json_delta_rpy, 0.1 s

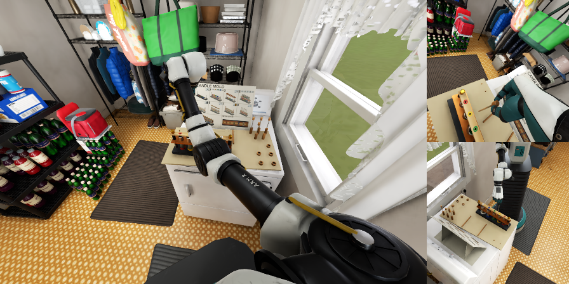R 670 -190 1223, -1 1 -100, 100 2 -1, 1, tips 15 35 125, 16 59 125, 7 45 63, -10 43 56, -22 42 51. Base. Head -26 43. Camera 68 -39 1558, 66 -32 -69, -44 -90 0

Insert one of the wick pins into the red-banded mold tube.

{"arm": {"position": {"x": 4.9, "y": 15.7, "z": -5.6}, "rotation": {"roll": -0.1, "pitch": 0.1, "yaw": 2.8}, "grip": 0.00}}
